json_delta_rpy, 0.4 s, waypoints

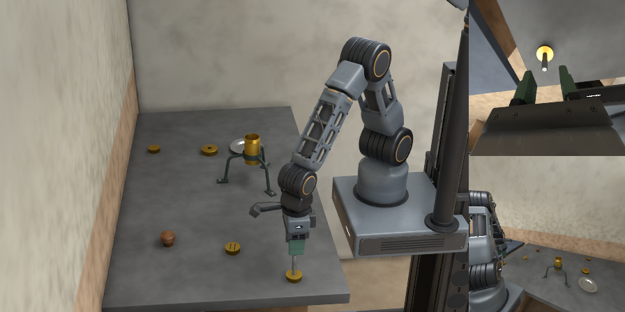R 350 256 109, 1 -1 -100, 0 -100 1, 42. Base. Camera 558 1493 1069, -4 -87 -49, -100 7 -3

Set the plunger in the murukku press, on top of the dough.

{"arm": {"position": {"x": -0.8, "y": 6.6, "z": -1.5}, "rotation": {"roll": 0.3, "pitch": 0.0, "yaw": 0.0}}}
